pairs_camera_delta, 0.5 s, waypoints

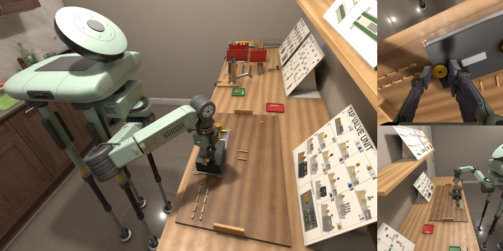R 77 132 854, 12 79 60, 61 -54 58, 33. Base. Camera 727, -12 -79 -60

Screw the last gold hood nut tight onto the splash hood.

position x=+0 y=+0 z=+1 rotation rx=-4.8 ry=-32.3 rz=-24.6 grip=-12 | base forward=+0 left=+0 turn_left=+0.0
